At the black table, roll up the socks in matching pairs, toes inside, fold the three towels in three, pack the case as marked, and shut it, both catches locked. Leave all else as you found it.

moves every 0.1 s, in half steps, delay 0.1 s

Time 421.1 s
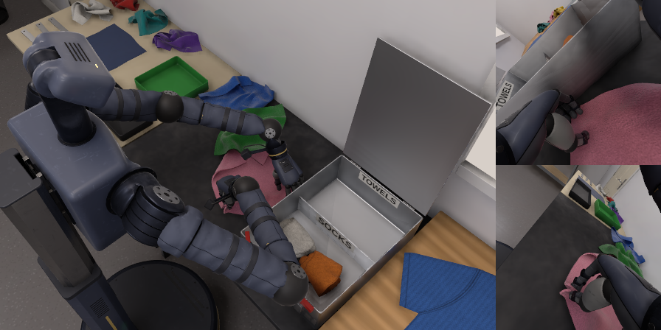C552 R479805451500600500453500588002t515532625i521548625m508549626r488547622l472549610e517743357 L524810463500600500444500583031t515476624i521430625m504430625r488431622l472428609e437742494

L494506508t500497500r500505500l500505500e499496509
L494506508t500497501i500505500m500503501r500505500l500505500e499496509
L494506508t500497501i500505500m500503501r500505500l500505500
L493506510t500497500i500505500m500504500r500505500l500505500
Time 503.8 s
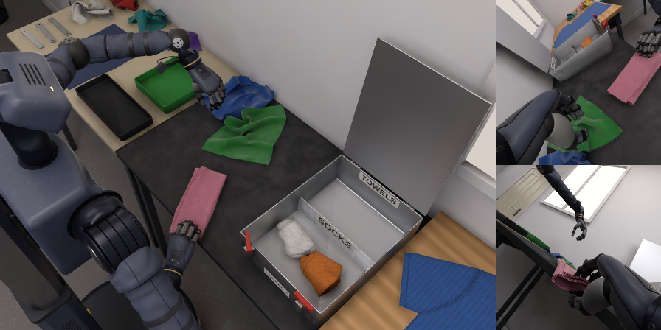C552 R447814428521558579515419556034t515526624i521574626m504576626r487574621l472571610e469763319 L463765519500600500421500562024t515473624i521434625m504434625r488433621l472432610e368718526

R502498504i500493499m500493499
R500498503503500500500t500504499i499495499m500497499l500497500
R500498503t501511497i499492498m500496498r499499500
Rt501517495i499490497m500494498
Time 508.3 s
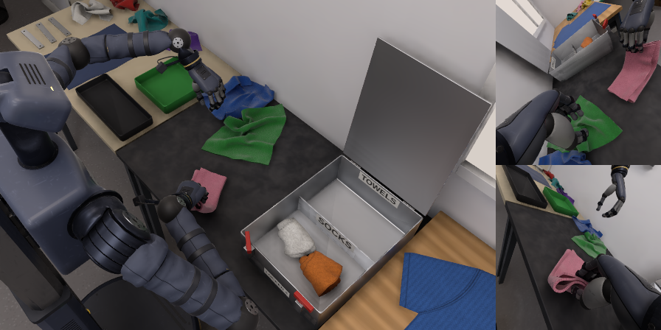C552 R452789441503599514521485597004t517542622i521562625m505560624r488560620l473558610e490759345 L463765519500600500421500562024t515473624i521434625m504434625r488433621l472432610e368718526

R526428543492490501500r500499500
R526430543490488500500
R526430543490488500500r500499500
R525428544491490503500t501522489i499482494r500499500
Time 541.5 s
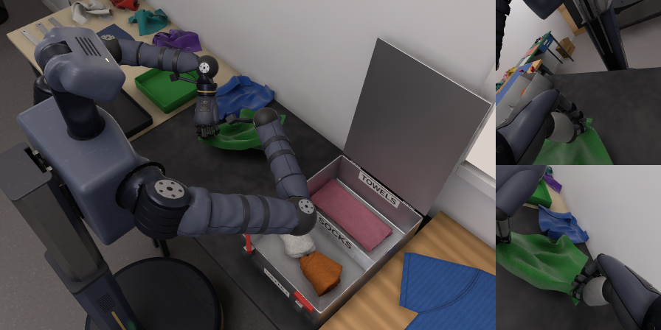C552 R507782500500600500508500600000t515538625i520553626m504553626r488547622l472549609e525738398 L459782503499600500503500600000t514462625i521449626m505450626r488453622l473451609e387728543

R490428518500478500500 L490430476498472499500
R489432519500478500500 L489430478500472500500
R484438523500478500500 L487436484500474500500
R478444528500480500500 L487444491500476500500e473470508
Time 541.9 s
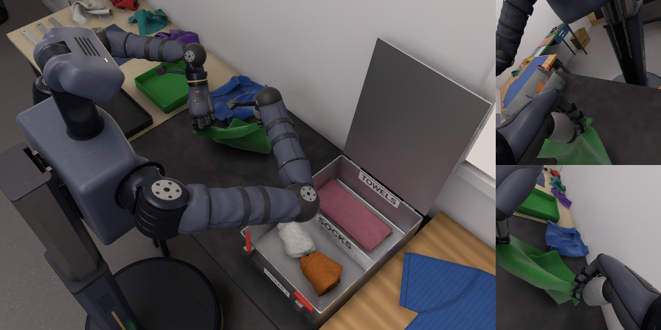C552 R505767504500600500492500600000t515538625i520553626m504553626r488547622l472549609e527731403 L456767498500600500483500599000t514462625i521450626m505450626r488453622l473451609e381723545

R476446532500480500500 L488448496500478500500e473466508
R476446534500480500500 L487448498499478502500e474470506
R476448534500480500500 L487448498497476500500
R477448533500480500500i500480491 L488448496500476500500
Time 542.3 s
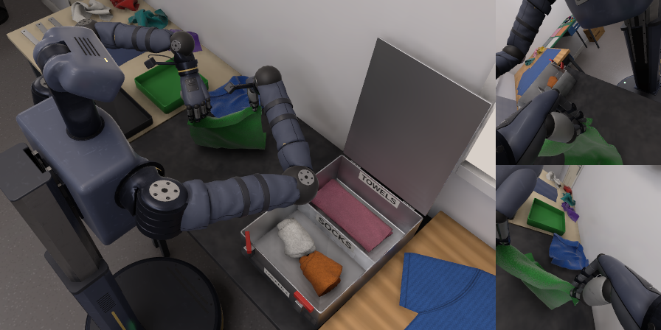C552 R500756510500600500477500597000t515538625i519553626m504553626r488547622l472549609e526725412 L453755497500600500466500594000t514462625i521450626m505450626r488453622l473451609e375716546

R476448532500480500500 L488448496500476500500
R474448533500480500500 L487448498500476500500
R469452542500480500500 L481454506500478500500
R460458550500480500500m501489495 L479458517500478500500
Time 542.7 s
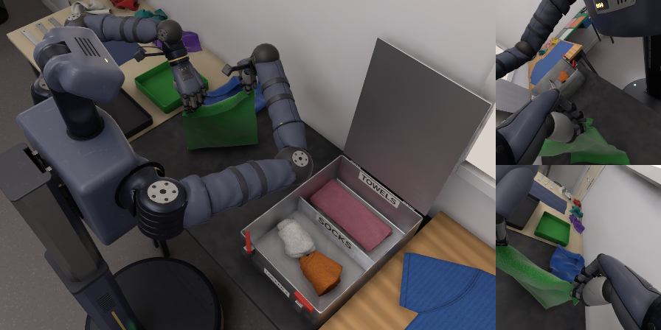C552 R494744518500600500462500593000t516538626i520553626m504552626r488547622l472549609e522719422 L451744496500600500450500587000t514462625i521450626m505450626r488453622l473451609e369711547

R454460556500478500500e461464563 L477462523500476500500
R452460555500478500500 L475460522500476500500
R453460553501478498500 L476462520500476500500
R459464549502480501500e450460558 L480464518500478500500
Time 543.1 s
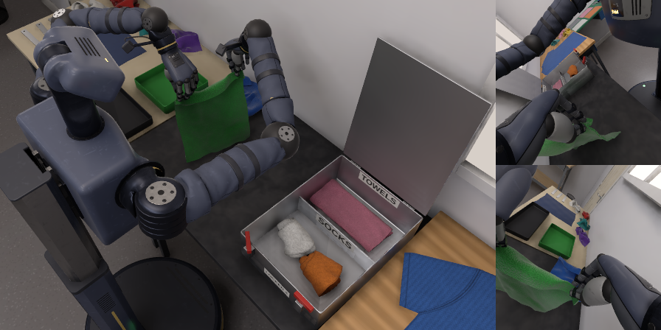C552 R485736529500600499448501585000t516538626i520554626m504552626r488547622l472549609e514711436 L446736500500600500436500577000t514462625i521450626m505450626r488453622l473451609e361707546

R475478529502488501500e471470531 L488478511
R493492510 L497490505500496500500
hold
L504500498
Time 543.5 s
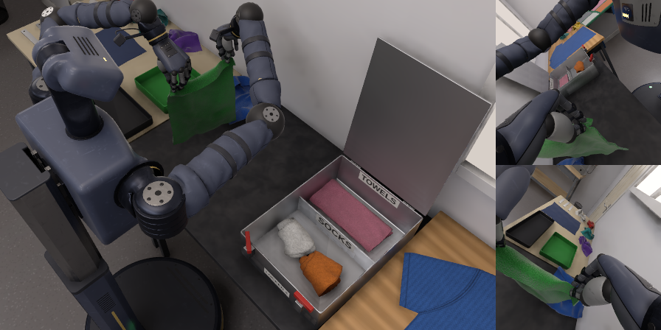C552 R479731536500600500440500580000t516538626i520554626m504552626r488547622l472549609e507706443 L443731503500600500429500570000t513462625i521450626m505450626r488453622l473451609e356705545

hold
R497500500
L497500500
hold
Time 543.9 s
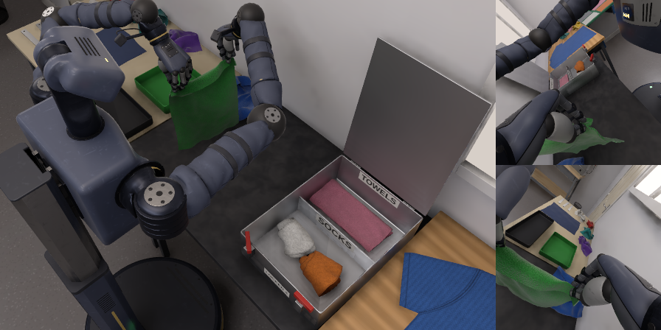C552 R479731535500600500440500580000t516538626i520554626m504552626r488547622l472549609e507706443 L443731503500600500429500570000t513462625i521450626m505450626r488453622l473451609e356705545

R500500500
hold
hold
hold
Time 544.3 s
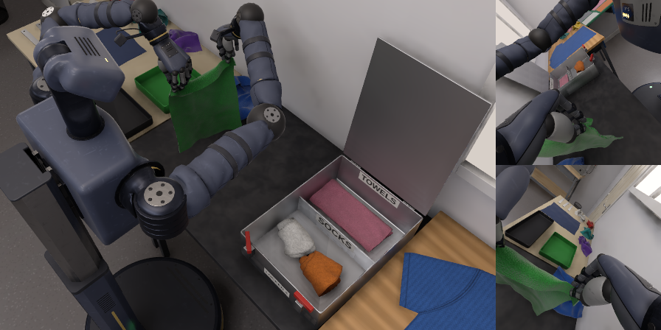C552 R479731536500600500440500580000t516538626i520554626m504552626r488547622l472549609e507706443 L443731503500600500429500570000t513462625i521450626m505450626r488453622l473451609e356705545

hold
hold
hold
B496500500
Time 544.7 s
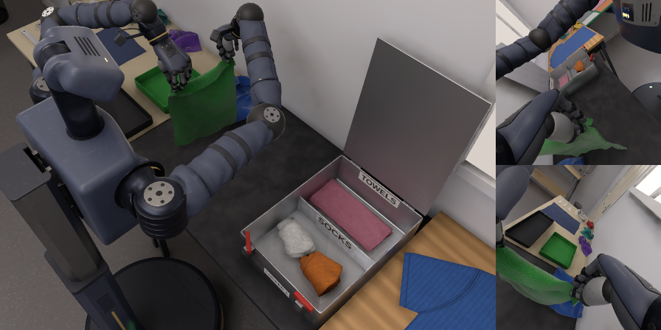C552 R479731536500600500440500580000t516538626i520554626m504552626r488547622l472549609e507706443 L443731503500600500429500570000t513462625i521450626m505450626r488453622l473451609e356705545

B484500500
B467500500
B455500500
B450500500
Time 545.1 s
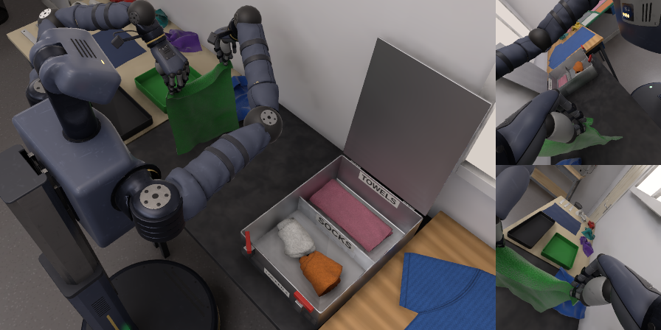C552 R476732533499600500440500580000t516538626i520554626m504552626r488547622l472549609e502706439 L440731500499600499429500570000t513462625i521450626m505450626r488453622l473451609e351705540

B453500500
B463500500
B479500500
hold
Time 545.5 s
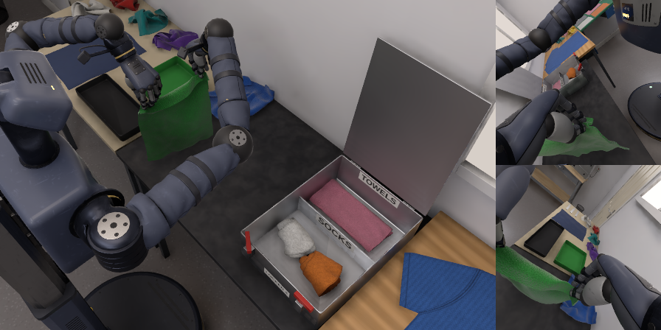C552 R458729516500600501440499580000t516538626i520554626m504552626r488547622l472549609e488706426 L422730484501600501429500570000t513462625i521450626m505450626r488453622l473451609e337705527

hold
hold
hold
R495496494
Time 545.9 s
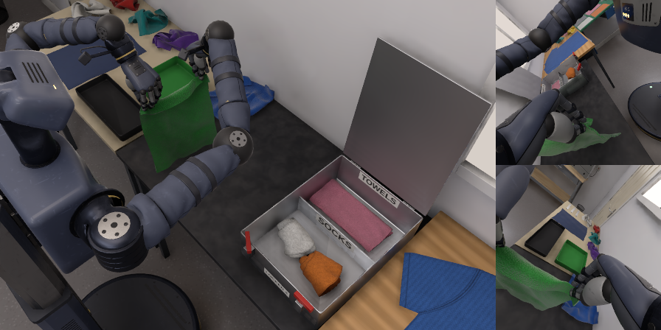C552 R460731517499600500440500580000t516538626i520554626m504552626r488547622l472549609e487706424 L423731485500600500429500570000t513462625i521450626m505450626r488453622l473451609e336705526

hold
R503502502
hold
hold
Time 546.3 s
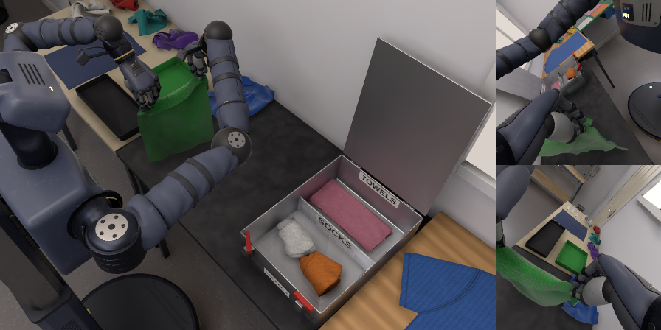C552 R459731517500600500440500580000t516538626i520554626m504552626r488547622l472549609e487706424 L423731484500600500429500570000t513462625i521450626m505450626r488453622l473451609e335705526

hold
hold
hold
hold
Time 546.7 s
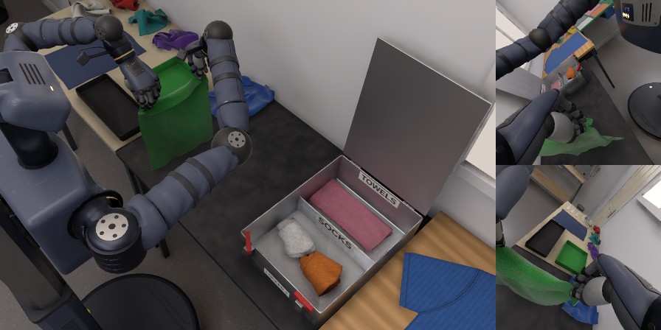C552 R459731517500600500440500580000t516538626i520554626m504552626r488547622l472549609e487706424 L423731484500600500429500570000t513462625i521450626m505450626r488453622l473451609e335705526

hold
hold
hold
hold
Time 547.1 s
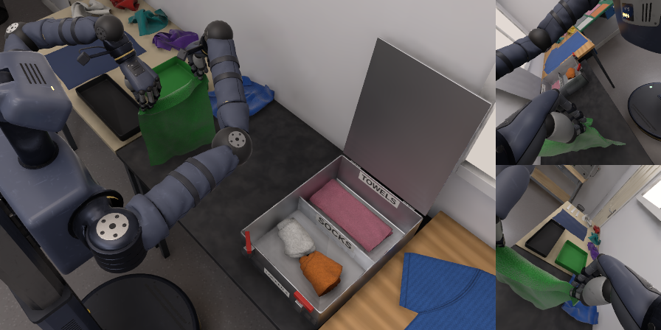C552 R459731517500600500440500580000t516538626i520554626m504552626r488547622l472549609e487706424 L423731484500600500429500570000t513462625i521450626m505450626r488453622l473451609e335705526

hold
hold
hold
hold
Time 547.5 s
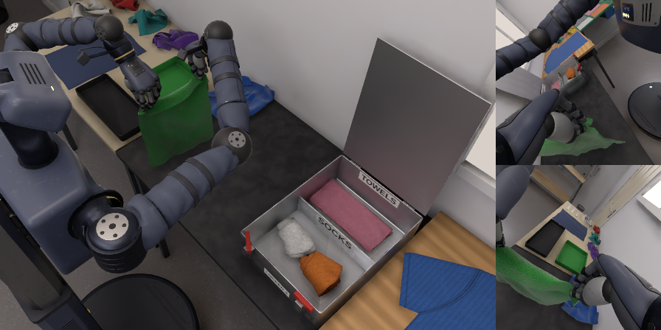C552 R459731517500600500440500580000t516538626i520554626m504552626r488547622l472549609e487706424 L423731484500600500429500570000t513462625i521450626m505450626r488453622l473451609e335705526

hold
hold
hold
hold
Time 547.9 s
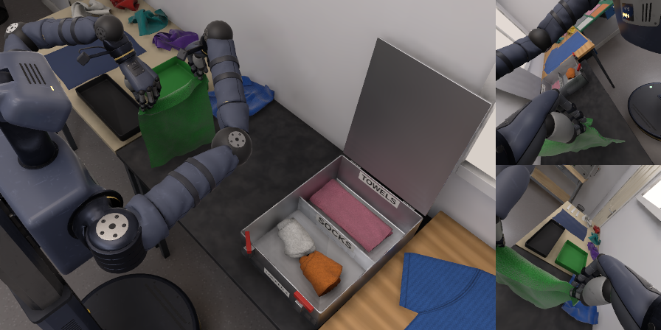C552 R459731517500600500440500580000t516538626i520554626m504552626r488547622l472549609e487706424 L423731484500600500429500570000t513462625i521450626m505450626r488453622l473451609e335705526

hold
hold
hold
hold
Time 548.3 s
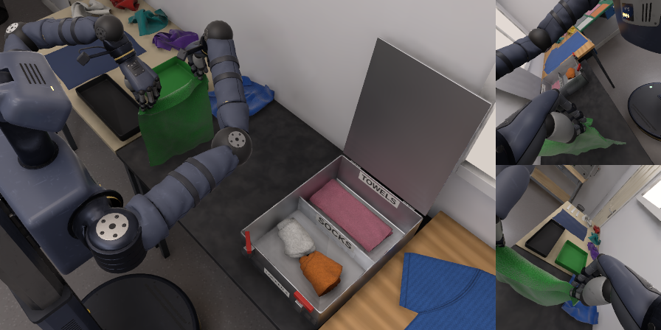C552 R459731517500600500440500580000t516538626i520554626m504552626r488547622l472549609e487706424 L423731484500600500429500570000t513462625i521450626m505450626r488453622l473451609e335705526

hold
hold
hold
hold
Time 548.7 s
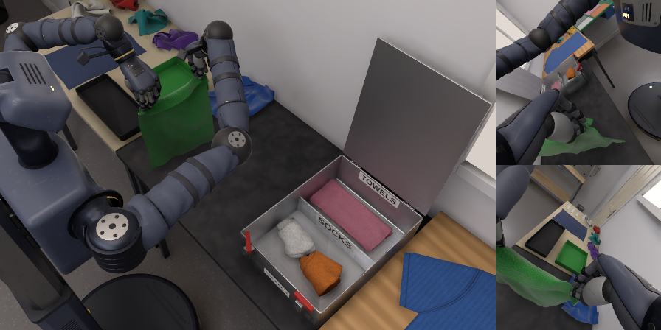C552 R459731517500600500440500580000t516538626i520554626m504552626r488547622l472549609e487706424 L423731484500600500429500570000t513462625i521450626m505450626r488453622l473451609e335705526

hold
hold
R501504498 L501504498
R506528492 L506530492500498500500
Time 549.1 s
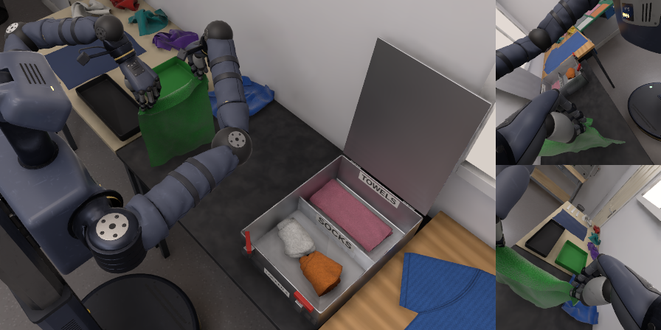C552 R459731517500600500440500580000t516538626i520554626m504552626r488547622l472549609e487706424 L423731484500600500429500570000t513462625i521450626m505450626r488453622l473451609e335705526

R511552484 L511554484500496500500
R520552478 L519554477
R524538473 L524538473
R526530469 L526530469
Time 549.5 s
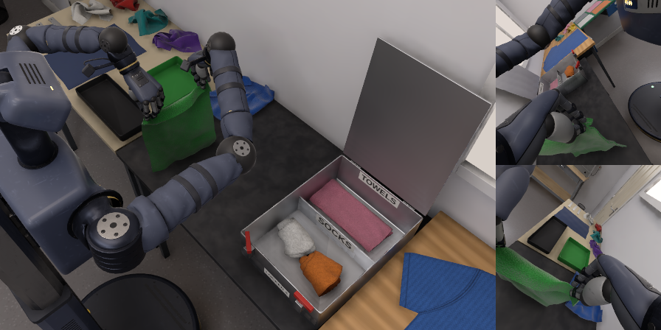C552 R461739514500600500440500580000t516538626i520554626m504552626r488547622l472549609e490712421 L425739481500600500427500569000t513462624i521450626m505450626r488453622l473451609e337708526

R527530468 L526530467
R531534463 L531534463
R538542456 L537540457
R542544454e531524448 L542544454e559516502
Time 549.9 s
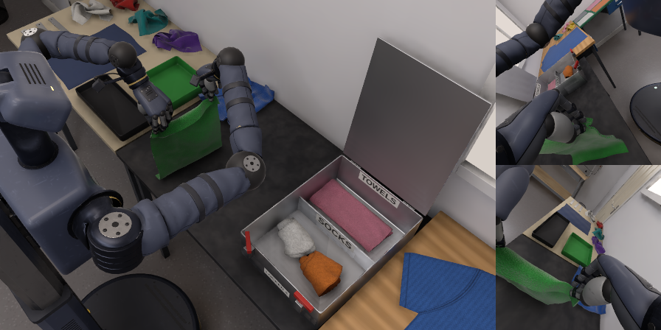C552 R467746507500600500440500580000t516538626i520554626m504552626r488547622l472549609e495717414 L431746475500600500427500569000t513462624i521450626m505450626r488453622l473451609e345711528

R543544452 L543546452
R541544451 L540544453
R540546453 L538544453
R537544457 L537542457501498498500
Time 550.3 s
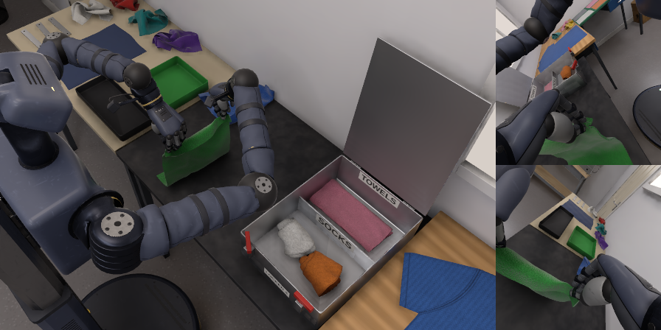C552 R476756497500600501440499580000t516538626i520554626m504552626r488547622l472549609e502723402 L440756465500600500427500569000t513462624i521450626m505450626r488453622l473451609e359716528

R533540462 L535540461
R532538464 L532540461
R532540461 L531540463
R532540461 L531540463
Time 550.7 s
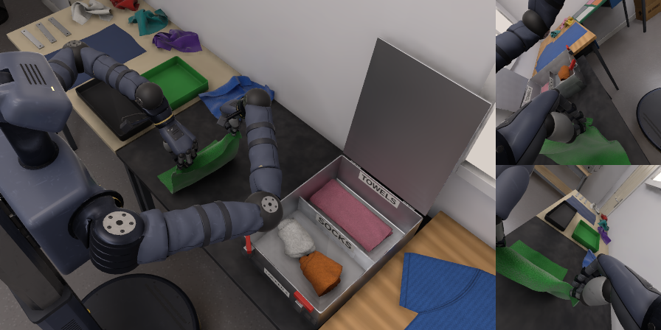C552 R484765489500600500440500580000t516538626i520554626m504552626r488547622l472549609e504728393 L448765456500600500427500568000t513462624i521450626m505450626r488453622l473451609e371722525

R532540461498500499500 L533538462
R532540464 L533538462
R533540462 L531540463
R533544462e505510462 L532544461
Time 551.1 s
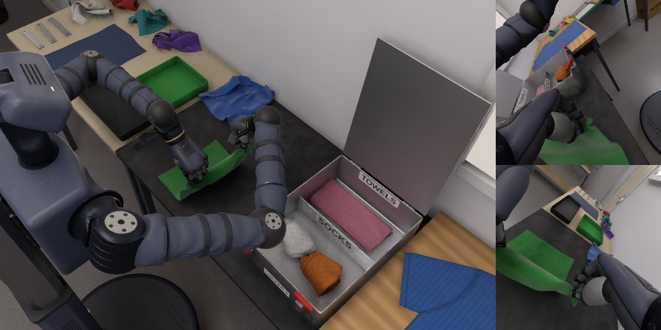C552 R491773481500600500440500580000t516538626i520554626m504552626r488547622l472549609e506733385 L455773448500600500427500568000t513462624i521450626m505450626r488453622l473451609e381728521

R532546461 L533548460
R535550461 L535548461
R535548461 L533548462
R535548461 L535548461e538524466
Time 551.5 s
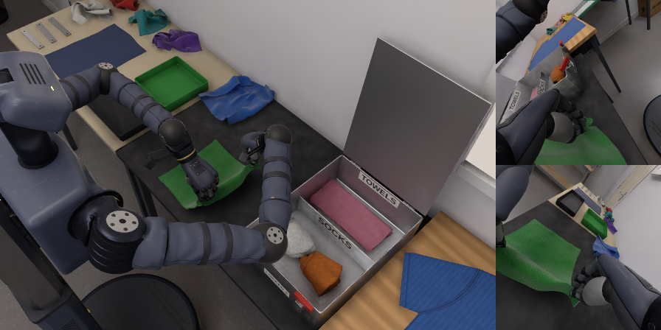C552 R498783472500600500440500580000t516538626i520554626m504552626r488547622l472549609e506736377 L462784440500600500427500568000t513462624i521450626m505450626r488453622l473451609e390734514

R532546464 L531544463
R520528475 L519528477
hold
R499498502
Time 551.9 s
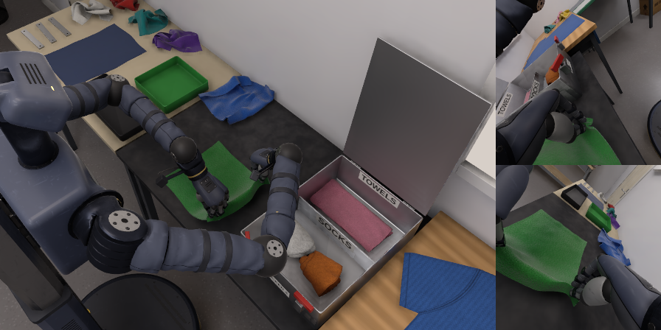C552 R505792465500600500440500580000t516538626i520554626m504552626r488547622l472549609e506739371 L468792433500600500427500568000t513462624i521450626m505450626r488453622l473451609e397739508

hold
hold
hold
R501500498 L503500500
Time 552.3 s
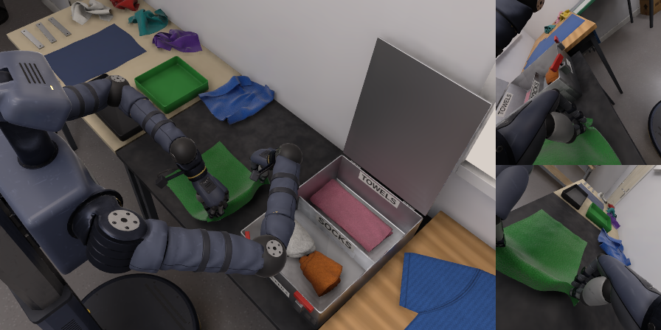C552 R505792466500600500440500580000t516538626i520554626m504552626r488547622l472549609e506739371 L468792433500600500427500568000t513462624i521450626m505450626r488453622l473451609e397739508

R501500498
hold
L500498500
hold
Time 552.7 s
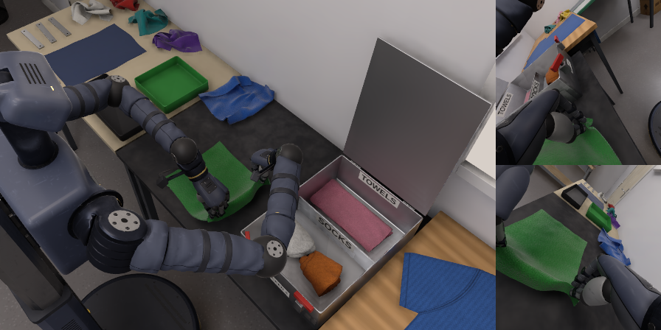C552 R505792465500600500440500580000t516538626i520554626m504552626r488547622l472549609e506739371 L469792433500600500427500568000t513462624i521450626m505450626r488453622l473451609e397739508

hold
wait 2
R500516500490500493500 L500516500490502490500
R500532503480498484500 L500532500481502482500
R494538508473498479500 L494538505476500476500
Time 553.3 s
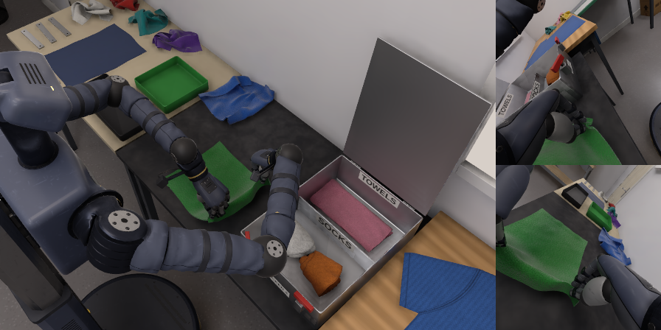C552 R505793465502600497440503580000t516538626i520554626m504552626r488547622l472549609e506739372 L469793433503600498427504569000t513462624i521450626m505450626r488453622l473451609e395740508

R490532515470500479500 L488532511475500473500
R482522522470500479500 L478524521475500473500
R475510529472500478500 L472512529476500476500
R470500535475500480500 L468502536477500477500
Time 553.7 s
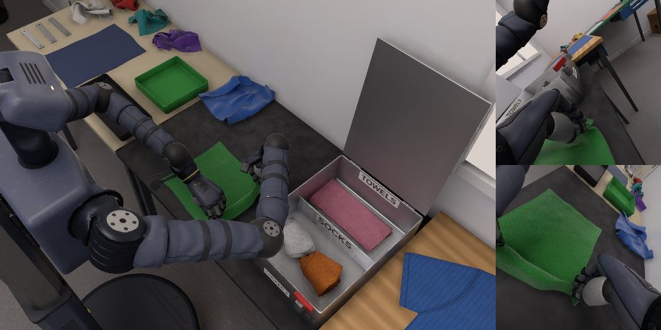C552 R504800467517596477442528576000t516538626i520553626m504551626r488547622l472549609e504737384 L467800434521596480431529566000t513462624i521450626m505450626r488453622l473451609e381748511

R468496539478500482500 L469498537480500479500e456466535
R472498534483500486500 L474500533484498484500e455488520
R477500526485500490500 L482502526486498488500e442528496
R482502522487500491500 L482502519488500489500e428558474
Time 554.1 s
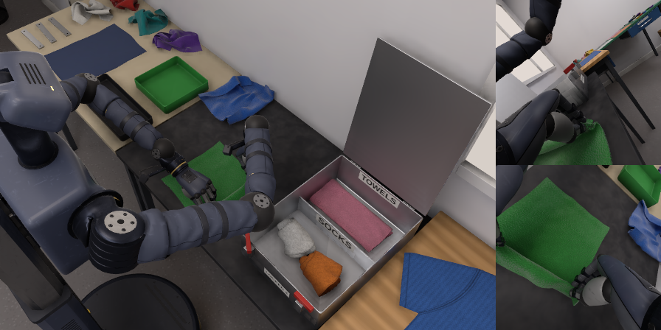C552 R498800474529588462447548570000t516537626i520553626m504551626r488547622l472549609e499734399 L462800441535588467436548560000t513462624i521450626m505450626r488453622l473451609e369744517

R478506524486500488500 L478504521488502486500e414576455
R475510529483500486500 L473510528485502483500e409578442
R474514531484500489500 L474516531487500484500
R476516527490500493500 L478518528492500490500
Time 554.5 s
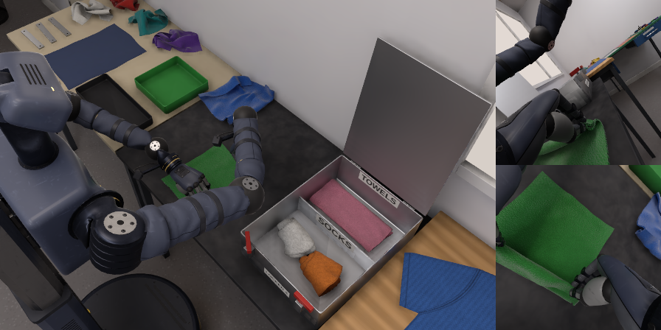C552 R494801479536580452452560564000t516537626i520553626m504551626r488547622l472549609e492733411 L457801446543580459442559555000t513462624i521449626m505450626r488453622l473451609e352758508

R484520520 L484520520496500495500
R489522512 L488522514498500499500
R493516507 L494518505
hold
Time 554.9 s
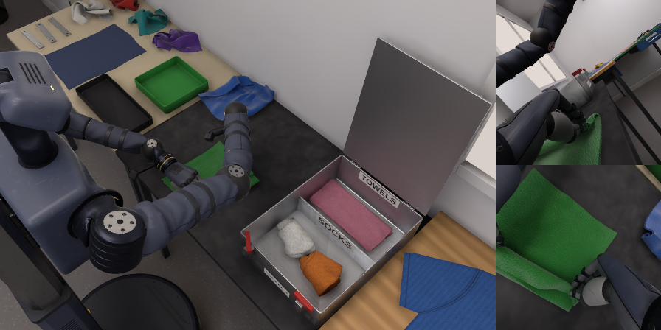C552 R490805483538577449454564562000t516537626i520553626m504551626r488547622l472549609e485734418 L453805451547576456445565553000t513462624i521449626m505450626r488453622l473451609e345764502

hold
hold
L500500500
hold
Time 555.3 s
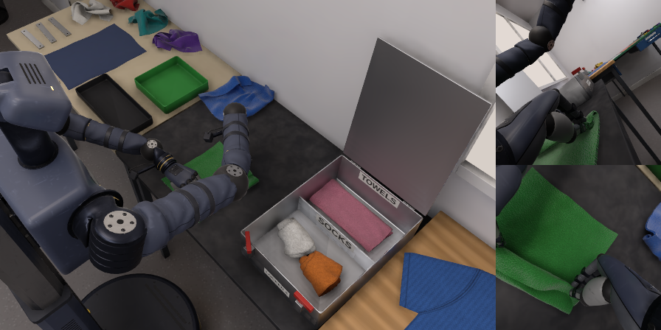C552 R489806484538577449454564562000t516537626i520553626m504551626r488547622l472549609e485734419 L453806451547576456445564553000t513462624i521449626m505450626r488453622l473451609e345764502

hold
R501502498511500508500 L497500500511500512500
R500502497525500517500t502529487i500486494m501495496r499503500l499503501 L494498501523500523500t505475489i498513494m499506496r500496500l499497501
R501502498531500522500t500510495i501499498m500505498r500507500l499510501e543512442 L496498502528500527500t503492496i500497500m499495499r500490500l498491501e557408579
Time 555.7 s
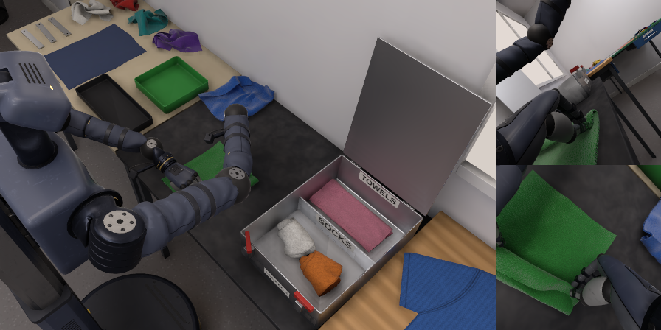C552 R489806484535581453451558565000t516537626i520553626m504551626r488547622l472549609e486735417 L452806451542581460441558556000t513462624i521449626m505450626r488453622l473451609e346762504

R498500503530500523500t499493498i501509499m500513499r500517501l499516501 L495500504525500527500t502508500i500487500m499491498r500486500l499485501
R493502507530500523500t499489499i501515501m500512500r500513500l501516500 L492500509525500527500t502512500i501486499m500486500r500485500l501484500e569408555
R489504512530500523500t498487500i500513500m500511501l501509499 L489502512525500527500t501514501i500487499m500487500r500489500e553436532
R488504514531500522500t499493500i500505499m500504500r500505500l501505499 L488502514527500528500t500506501i500494500m500493501l501495499
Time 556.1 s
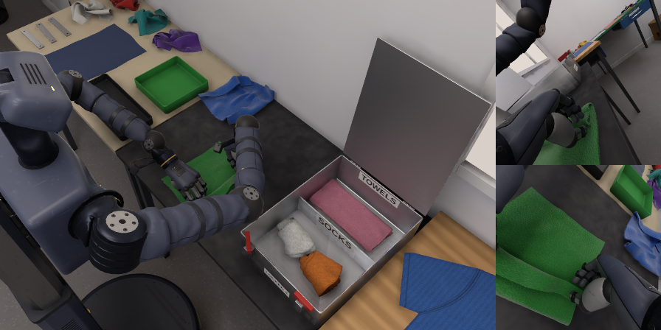C552 R488807486520594473443534575020t515530624i521565626m504565625r487562622l472566610e493739406 L450807453525594477432534565018t515470624i521436625m504437625r488437622l472434610e359743519

R488502514531500522500t500499500i500499499r500504500 L487504515527500528500t500501500i500499500
R489500512528500519500 L489502516523498526500
R488500514525500517500m500499500 L487500515521498522500m500501500
R486500517519500515500 L486498517516500519500i500501500
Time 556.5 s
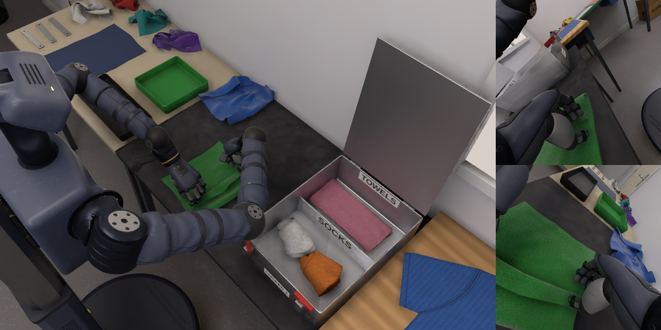C552 R485807489505600494440508580025t515527624i521566625m504567625r487567622l472569609e495745398 L447807457506600494428508568025t515473624i521433625m504433625r487433622l473431609e365738521

R482498519515500513500 L485496519514500515500
R481494521511500508500 L482494519510500510500
R481494521 L481494521i500501500
R482484519 L482484519
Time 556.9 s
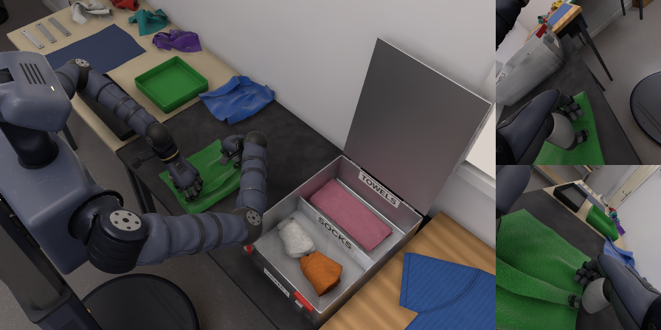C552 R481807494497600504440495580024t515527624i521566625m504566625r487567622l472569609e493748396 L443806461497600503427496568024t515473624i521433625m504434625r487433622l473431609e367735522

R484472516498500499500 L485472519498500499500
R488462514495500497500 L489462512495500497500
R492456509493500495500 L493456507493500495500
R495448504495500497500 L495450504
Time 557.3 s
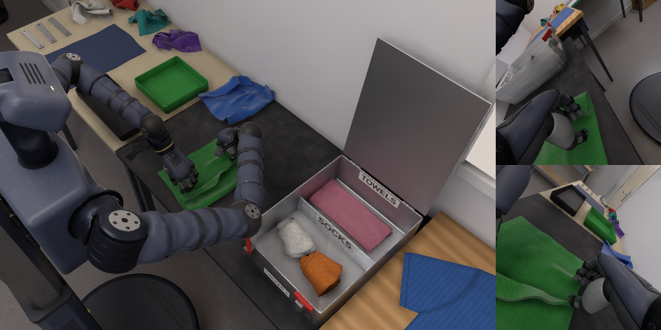C552 R478800497499600502440498580024t515527624i521566625m504566625r487567622l472569609e493746400 L440800464499600501427498568024t515473624i521434625m504434625r487433622l473431609e362731524

R499448502e516472501 L499450502e493470510
R501468498 L500468500
R501488498 L501488498
R500500500
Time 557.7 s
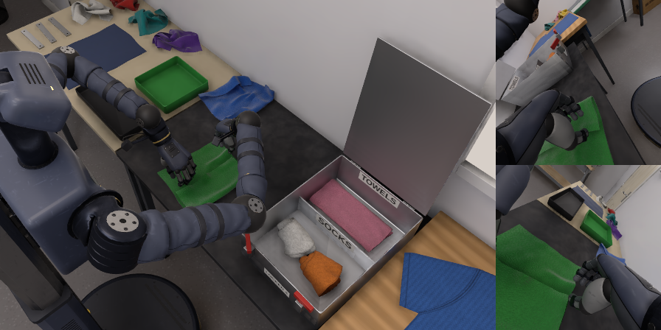C552 R477792497500600500440500580024t515527624i521566625m504566625r487567622l472569609e495741401 L440792465500600500427500569024t515473624i521434625m504434625r487433622l473431609e359726525

hold
R497502505t500497500i500503500m500503500r500503500l500503500 L497502505498502499500t500503500i500497500m500497500r500497500l500497500
R483514525 L478514528500506500500
R469526549500498500500 L460528555500510500500
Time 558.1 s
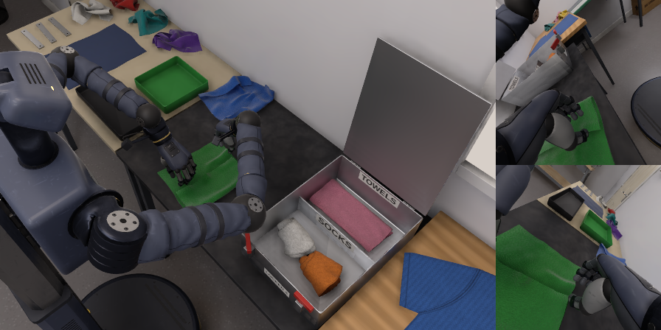C552 R477793498500600500440500580027t515526624i521568625m504568625r487568622l472571609e495741401 L439792466500600500428500569027t515474624i521432625m504432625r487431622l473430609e359726525

R459534562 L448534571500514500500l500499500
R459536562501498498500 L450538572500514500500
R466548549501498498500 L460548557500510500500
R476556534e451504549 L474556538500506500500
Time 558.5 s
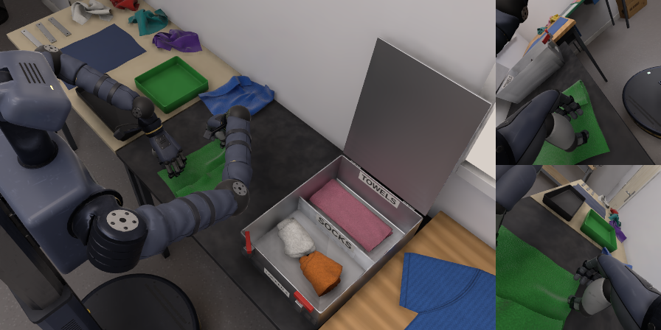C552 R469800510500600500439500579030t515524624i521569625m504569625r487570622l472572609e485742413 L429800480500600500434500575029t515475624i521431625m504431625r487430622l473428609e347724526

R489546519e469498530 L487546518500504500500
R499526509e487496515 L495528507
R500518500e495500507 L500518500
R498514499e495500504 L501516498
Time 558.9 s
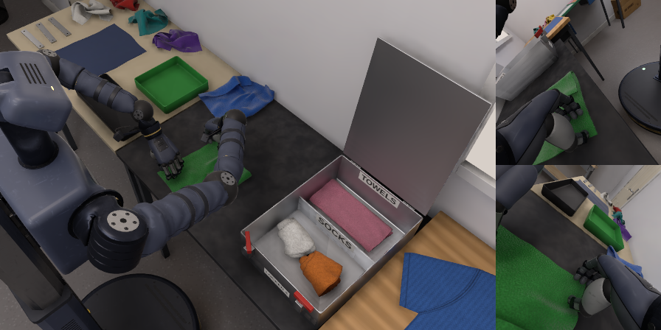C552 R466809514500600500439500579030t515524624i521569625m504569625r487570622l472572609e478742420 L426808484500600499436500577029t515475624i521431625m504431625r487430622l473428609e344728524

R501510498e498500503 L500510500
hold
hold
L500506500i500499500
Rt500504500i500497500m500497500r500496500l500496500 Lt500497500i500503500m500503500r500504500l500504500
